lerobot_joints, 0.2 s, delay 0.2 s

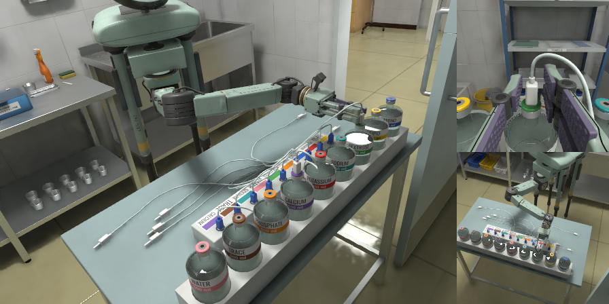R joints 6 106 -94 110 14 -77 -82, 752 463 220, 90 43 -5, 43 -90 0, 26. Torso joints 586. Base. Camera 1464 -99 666, -82 21 -53, 31 94 -12
{"j1.pos": 5.6, "j2.pos": 105.5, "j3.pos": -93.8, "j4.pos": 109.6, "j5.pos": 14.3, "j6.pos": -76.6, "j7.pos": -81.9, "grip.pos": 22, "t1.pos": 585.5, "forward.pos": 0.0, "left.pos": 0.0, "turn_left.pos": 0.0}

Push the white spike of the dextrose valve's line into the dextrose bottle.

{"j1.pos": 6.6, "j2.pos": 105.7, "j3.pos": -93.5, "j4.pos": 112.4, "j5.pos": 14.3, "j6.pos": -77.9, "j7.pos": -81.5, "grip.pos": 22, "t1.pos": 585.3, "forward.pos": 0.0, "left.pos": 0.0, "turn_left.pos": 0.0}
